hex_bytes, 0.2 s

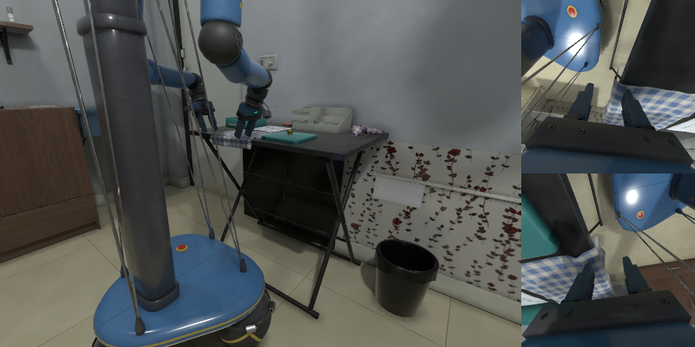R -70 156 993, -33 91 27, -63 0 -78, 50. L -228 156 1121, 33 91 -26, 63 -1 77, 50. Base. Camera 922, 0 31 95, 100 0 0

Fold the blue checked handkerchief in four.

7567D469D7FF8327FD77275783169D80C8317F9789800800800
